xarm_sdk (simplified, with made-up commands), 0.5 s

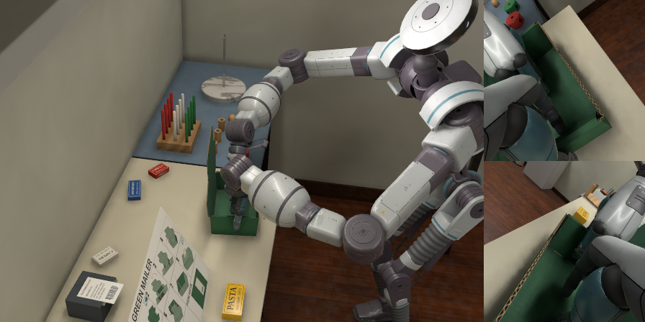R 701 -44 827, 12 10 -99, 19 97 12, 13, tips 21 35 153, 23 82 155, 9 55 93. L 726 95 850, 15 31 -94, 19 92 33, 15, tips 22 -34 152, 23 -84 154, 9 -54 88. Base. Camera 1009 1578 2243, -16 -79 -60, -99 17 3
right.set_servo_cartesian([700.9, -43.8, 826.8, 173.1, 5.6, 168.2])
right.set_gripper_position(94)
right.move_thumb(21.4, 34.7, 153.1)
right.move_index(22.9, 81.9, 154.6)
right.move_middle(8.9, 54.7, 93.0)
left.set_servo_cartesian([725.8, 95.0, 849.9, 160.6, 4.4, 166.9])
left.set_gripper_position(105)
left.move_thumb(22.0, -34.0, 152.4)
left.move_index(22.7, -83.9, 154.3)
left.move_middle(8.6, -54.1, 88.1)
base.move(0.0, 0.0, 0.0)

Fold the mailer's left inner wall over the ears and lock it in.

right.set_servo_cartesian([700.5, -44.7, 814.8, 172.6, 5.3, 168.2])
right.set_gripper_position(147)
right.move_thumb(23.4, 27.6, 154.8)
right.move_index(22.7, 81.7, 154.6)
right.move_middle(8.9, 54.8, 93.1)
left.set_servo_cartesian([728.0, 98.2, 847.7, 161.5, 4.4, 166.9])
left.set_gripper_position(70)
left.move_thumb(22.1, -36.4, 152.4)
left.move_index(23.7, -79.4, 153.7)
left.move_middle(8.6, -54.2, 88.1)
base.move(0.0, 0.2, 0.0)
